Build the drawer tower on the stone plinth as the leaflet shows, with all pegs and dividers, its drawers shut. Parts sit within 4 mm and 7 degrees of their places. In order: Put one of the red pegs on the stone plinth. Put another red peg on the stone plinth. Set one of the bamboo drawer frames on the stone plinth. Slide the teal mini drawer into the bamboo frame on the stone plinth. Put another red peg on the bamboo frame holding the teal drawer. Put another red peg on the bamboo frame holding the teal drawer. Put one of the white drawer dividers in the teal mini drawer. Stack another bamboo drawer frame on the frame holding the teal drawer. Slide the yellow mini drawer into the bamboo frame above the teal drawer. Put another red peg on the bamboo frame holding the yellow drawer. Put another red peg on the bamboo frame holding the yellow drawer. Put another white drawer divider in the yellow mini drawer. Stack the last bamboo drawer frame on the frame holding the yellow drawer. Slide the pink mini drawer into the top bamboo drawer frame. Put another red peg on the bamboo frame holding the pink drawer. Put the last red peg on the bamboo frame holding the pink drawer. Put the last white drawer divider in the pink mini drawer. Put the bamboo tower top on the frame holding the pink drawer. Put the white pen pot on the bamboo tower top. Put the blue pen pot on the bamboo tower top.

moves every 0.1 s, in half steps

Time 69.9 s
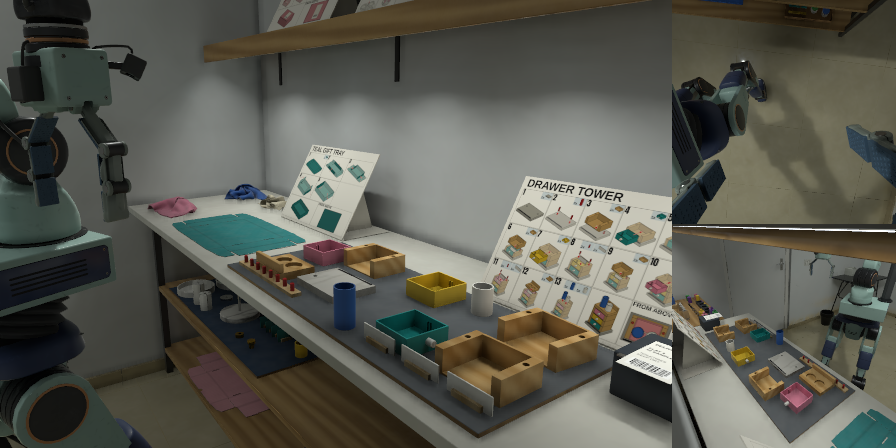C514 R423535407500600500581500441138e342445435

hold
B501498498
B505494493
B510488486
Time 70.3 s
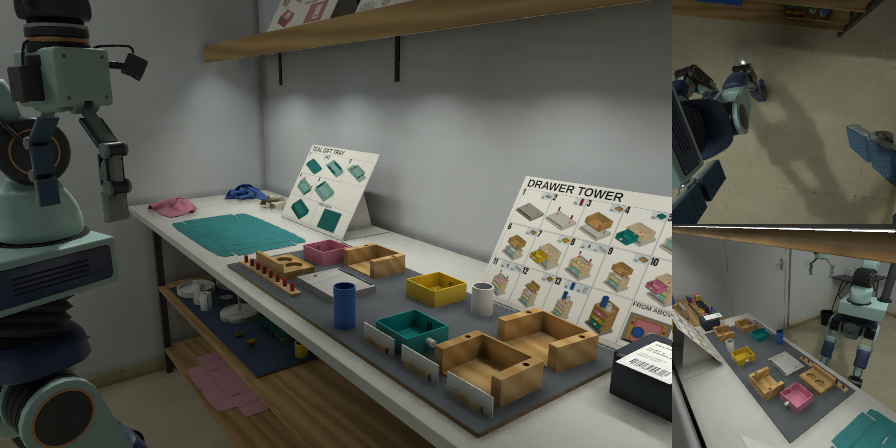C514 R424535406500600500580500440138e343445436

B515482479
B519477474
B523472468
B526468464
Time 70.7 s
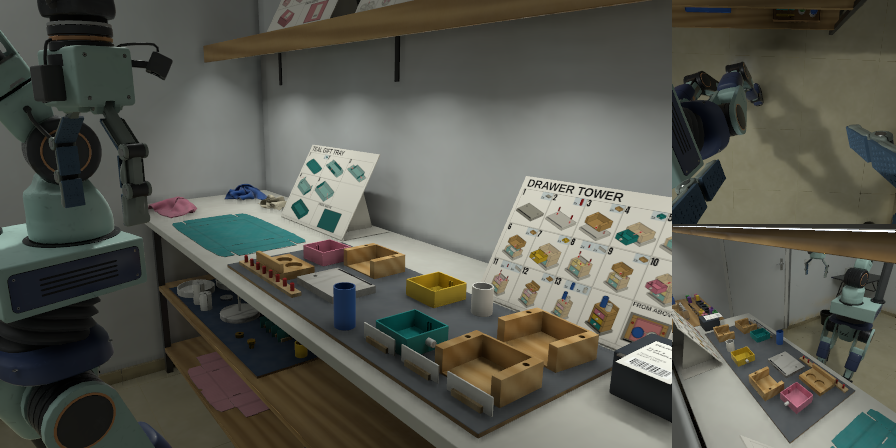C514 R431535403500600500575500434138e353445438

B528465461
B529464459
B529464459
B528464460
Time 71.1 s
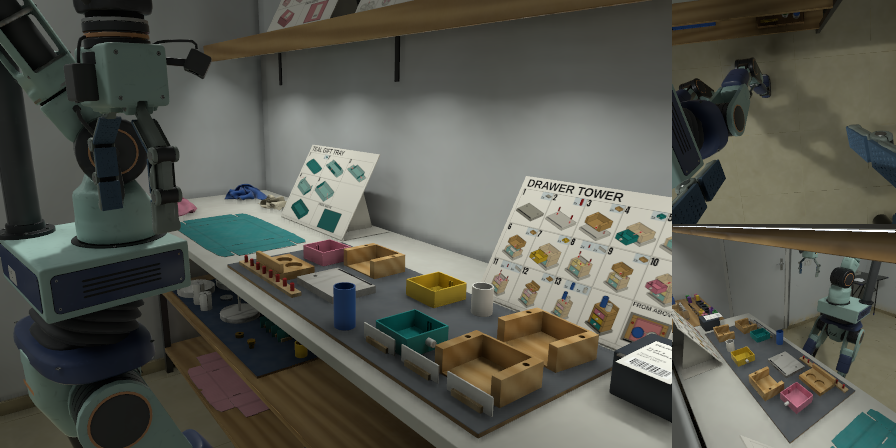C514 R445535395500600500565500424138e370445440

B527466461
B524470465
B522473469
B518478475
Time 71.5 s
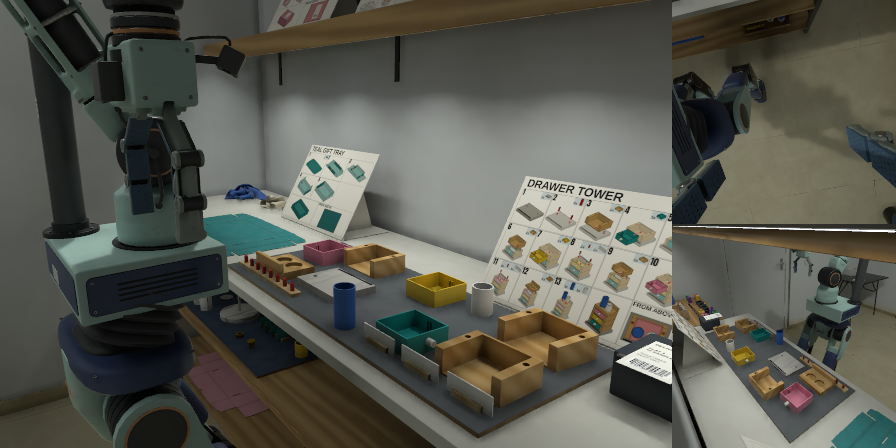C514 R454535387500600500557500418138e385445441

B514483480
B510488486
hold
hold
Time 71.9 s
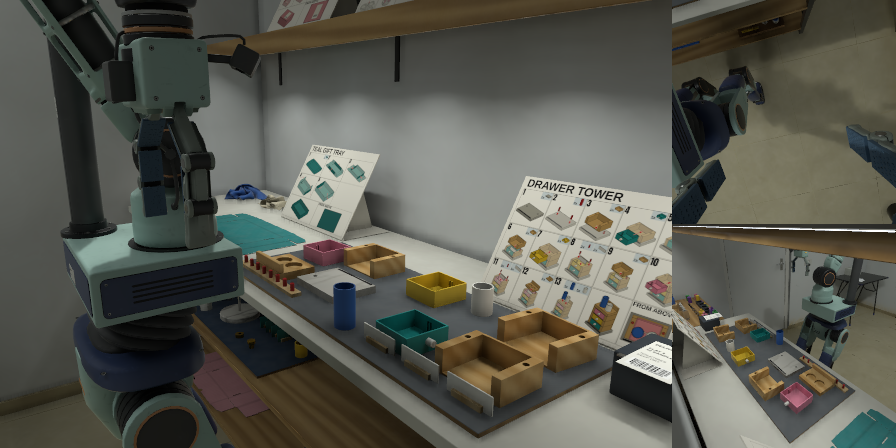C514 R457535385500600500555500416138e391445440

hold
hold
hold
R501494514500500500460
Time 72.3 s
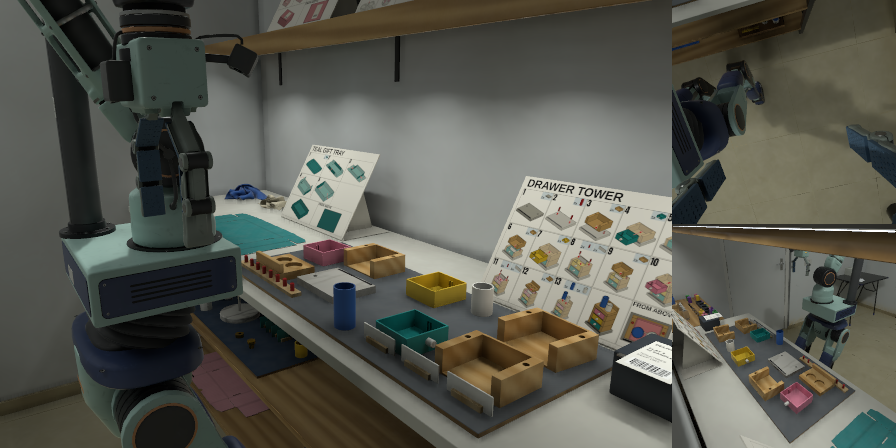C514 R457535385500600500555500416138e391445440

R503488534500500500460
R506500562500500500460
R511516587500500500460
R512528599500500500460
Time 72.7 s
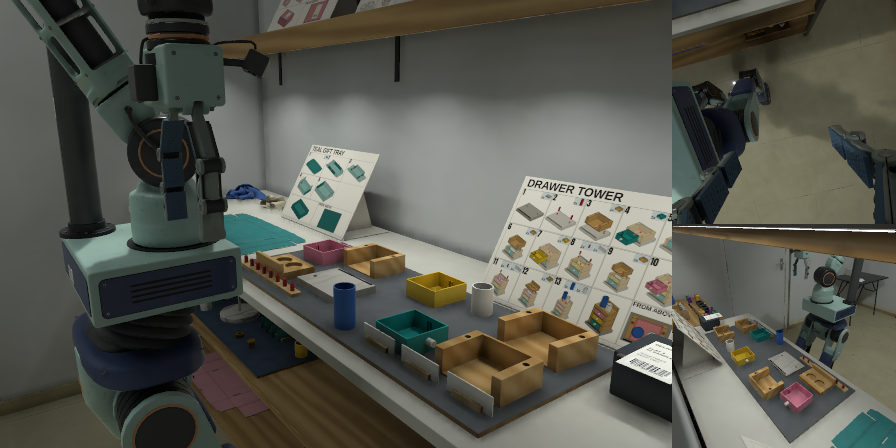C514 R459536401500600499555499416101e387446447

R513536603502500500460
R512540601502500500460
R512538599502500500460
R510528573504500500460
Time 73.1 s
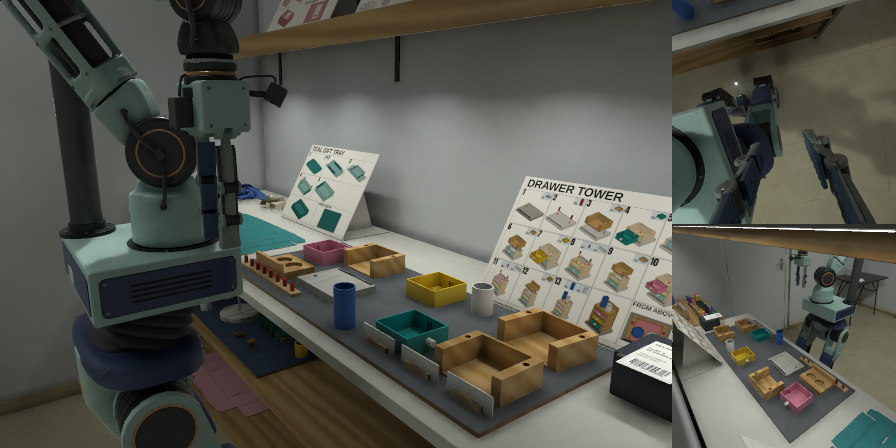C514 R461544422499600499554499416042e382448452

R505512532
hold
hold
hold
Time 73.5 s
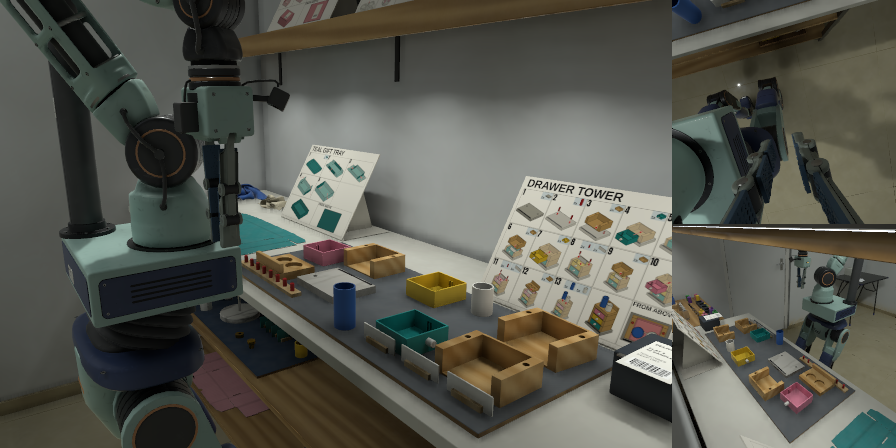C514 R461545424500600500554501416024e382449452

R518506498
R538514498e544476475
R565522503e565472451
R583528510e584470433
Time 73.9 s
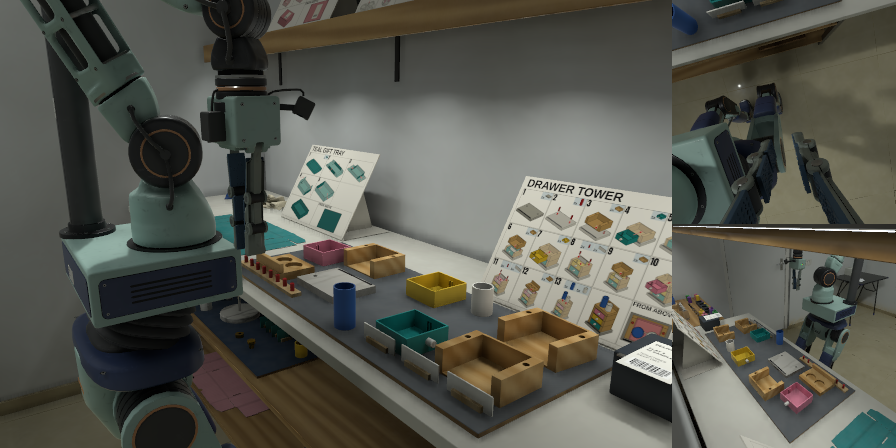C514 R471549425499600501554501416024e391444446

R593532521e601468445
R594532533e609470465
R591530545e606476479
R586530553e610476511
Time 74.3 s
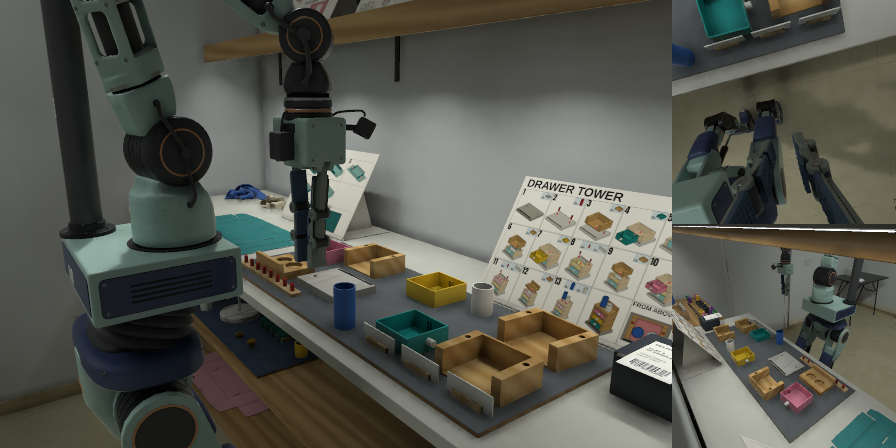C514 R491556433499600500554501416024e416437438

R579532564e610474553
R570532573e608478593
R562528578
R557526581e583502644
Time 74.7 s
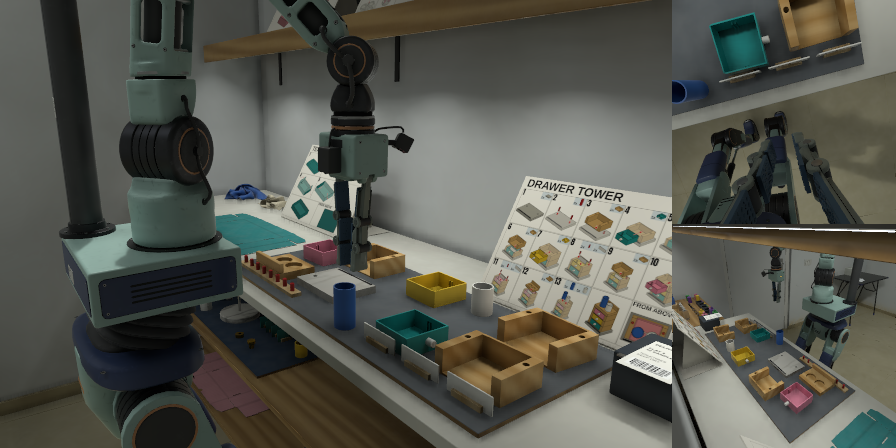C514 R506562449499600499554500416024e441433460

R549528585e560514610
R539530590e545518582
R532528597e529516563
R522528600e520514554
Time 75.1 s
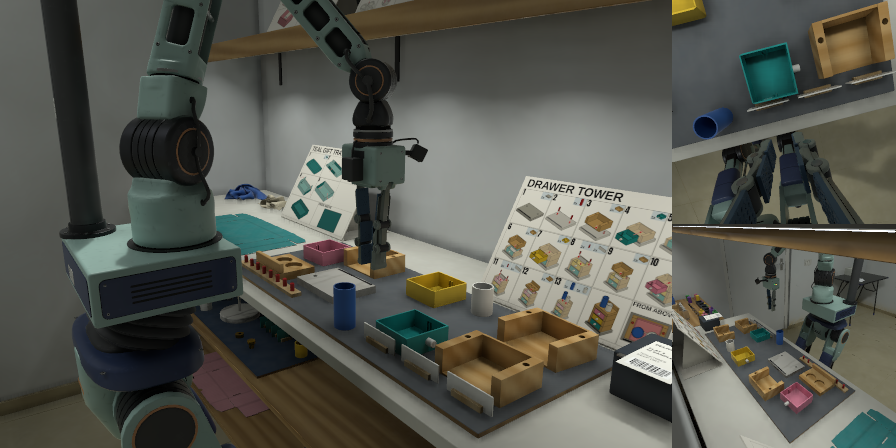C514 R514569469499600499554500416024e452437481

R512526601e511514551
R505528604e503514550
R495528605e497514547
R487526604e491514545
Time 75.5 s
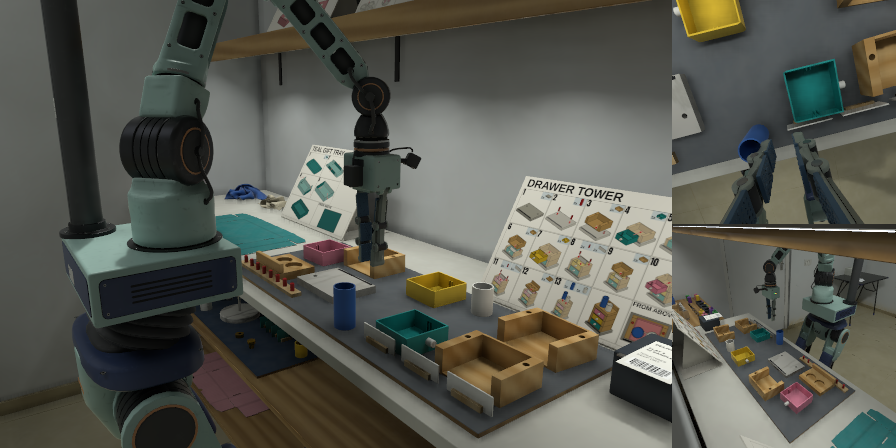C514 R514575491500600499554499416024e454441493

R478526599e486514542
R472526597e482514540
R464526596e480512538
R455526593e476512537
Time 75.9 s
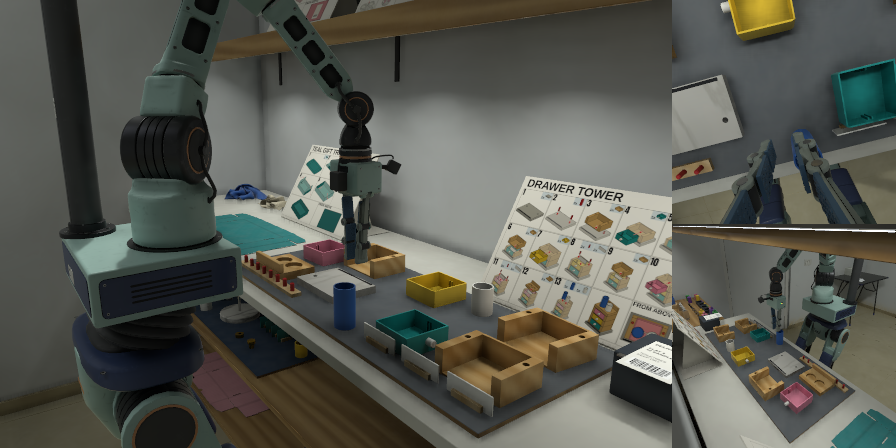C514 R507581512500600499554500416024e450444504

R449526588e471512533
R444526582e467512530
R438526577e465512528
R429526574502500500500e460512526
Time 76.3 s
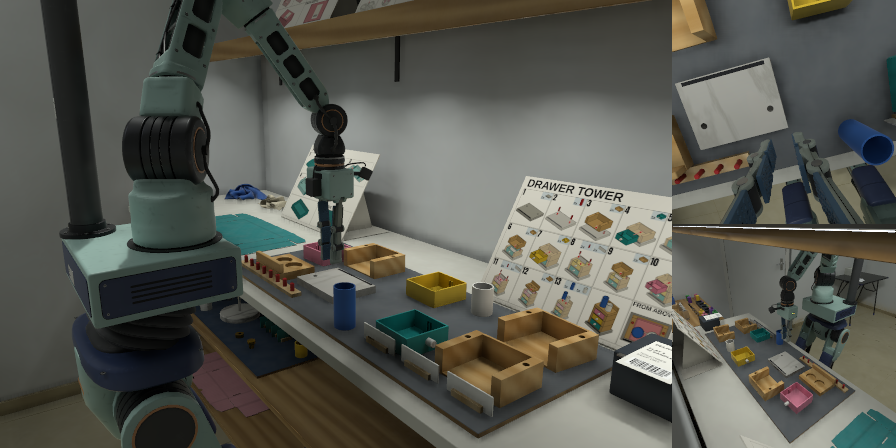C514 R494587530500600499554499416024e443448511

R427528568e460512524
R422530562e462512524
R429532550e466514522
R438532539e474514521
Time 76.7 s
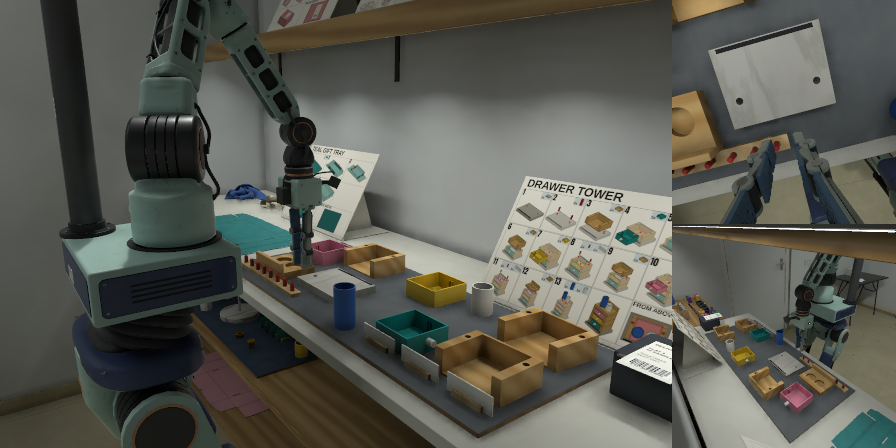C514 R477594542500600499554499416024e434451517

R462530522e490514517
R485526510e506512516
R498516500e509506509
R500506500
